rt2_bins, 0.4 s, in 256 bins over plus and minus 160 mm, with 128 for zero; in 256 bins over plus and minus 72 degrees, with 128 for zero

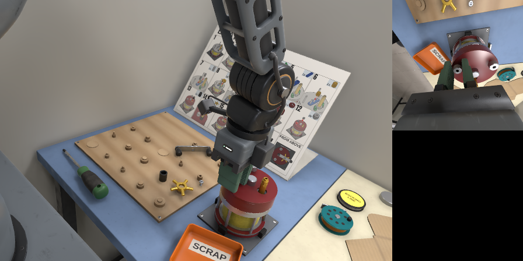R 453 -95 109, 0 0 -100, 100 0 0, 20. Base. Camera 58 -277 455, 70 49 -52, 64 -75 15

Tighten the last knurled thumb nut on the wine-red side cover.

0 128 128 128 128 128 213 200 128 128 128
